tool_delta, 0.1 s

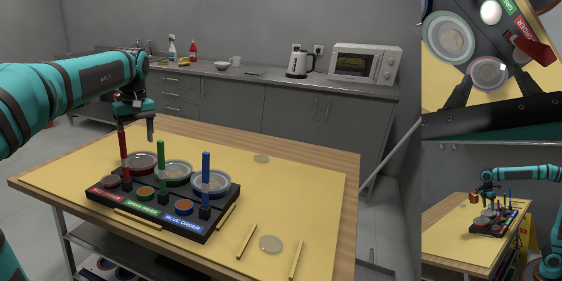R -214 353 776, -1 100 0, -83 -1 -56, 74. Camera 527, 1 41 91, 100 -2 0

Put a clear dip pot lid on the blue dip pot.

R511430514500500502500
